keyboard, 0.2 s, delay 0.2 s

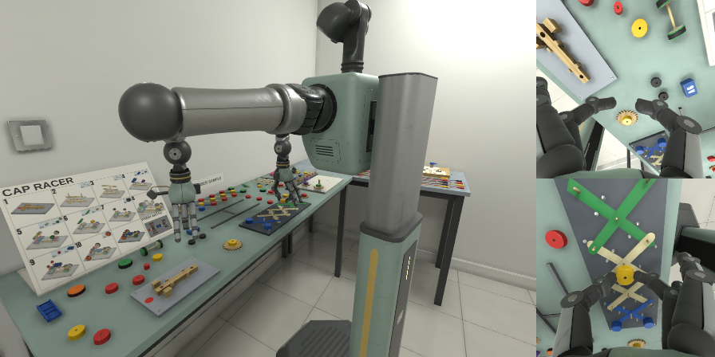R 67 394 1069, 2 100 -2, 81 -3 -59, 22, tips 0 -21 143, 23 78 145, 0 18 145, -23 78 145. L -261 349 709, 0 100 0, -33 0 94, 24, tips 0 22 129, 23 -102 129, 0 -20 131, -23 -102 129. Base. Camera 460, 0 27 96, 100 1 0

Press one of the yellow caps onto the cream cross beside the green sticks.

R> j1 x15
